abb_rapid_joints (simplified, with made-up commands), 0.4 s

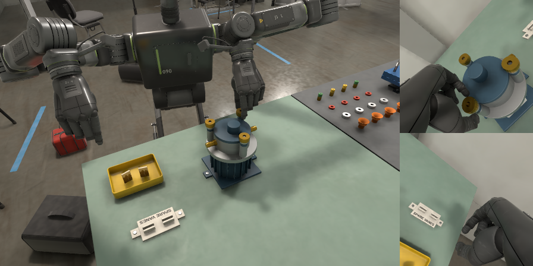R joints 118 50 -79 95 -95 82 -148, 565 -220 1049, 0 1 -100, 97 26 0, 7, tips 15 31 124, 15 63 125, 6 44 74, -10 40 66, -22 39 60. L joints 134 48 -101 126 80 -81 81, 453 150 979, 0 0 -100, -100 -2 0, 20, tips 15 -23 124, 15 -71 125, 6 -43 74, -10 -40 64, -22 -40 58. Torso joints 176. Base. Camera 1037 -51 1417, -76 10 -65, 17 98 -5
T_ROB_R: MoveAbsJ [118.5,49.8,-79.4,95.3,-94.8,81.7,-147.9], v10, fine, tool0;
T_ROB_R: g_MoveTo 7.1;
T_ROB_R: Set_thumb [15.0,31.2,124.1];
T_ROB_R: Set_index [15.4,62.7,125.1];
T_ROB_R: Set_middle [6.3,43.7,74.1];
T_ROB_R: Set_ring [-9.9,40.1,66.0];
T_ROB_R: Set_little [-21.6,38.7,59.7];
T_ROB_L: MoveAbsJ [133.9,47.7,-101.3,126.4,80.1,-81.1,80.8], v10, fine, tool0;
T_ROB_L: g_MoveTo 19.7;
T_ROB_L: Set_thumb [15.4,-22.7,124.3];
T_ROB_L: Set_index [15.4,-71.4,125.5];
T_ROB_L: Set_middle [6.2,-43.3,73.5];
T_ROB_L: Set_ring [-9.9,-40.2,63.9];
T_ROB_L: Set_little [-21.6,-40.1,58.4];
Set_torso [176.1];
Set_base [0.0,0.0,0.0];

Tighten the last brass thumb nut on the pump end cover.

T_ROB_R: MoveAbsJ [118.5,49.9,-79.4,95.4,-94.8,81.7,-147.9], v10, fine, tool0;
T_ROB_R: g_MoveTo 7.3;
T_ROB_R: Set_thumb [14.4,31.4,124.6];
T_ROB_R: Set_index [15.4,62.7,124.6];
T_ROB_R: Set_middle [6.1,43.0,73.4];
T_ROB_R: Set_little [-21.3,38.8,59.8];
T_ROB_L: MoveAbsJ [139.9,27.7,-110.4,115.0,94.3,-101.8,131.0], v200, fine, tool0;
T_ROB_L: g_MoveTo 19.8;
T_ROB_L: Set_thumb [15.5,-22.5,124.3];
T_ROB_L: Set_index [14.6,-71.3,125.5];
T_ROB_L: Set_middle [5.7,-43.6,73.6];
T_ROB_L: Set_ring [-9.9,-40.2,65.9];
T_ROB_L: Set_little [-21.6,-39.1,59.4];
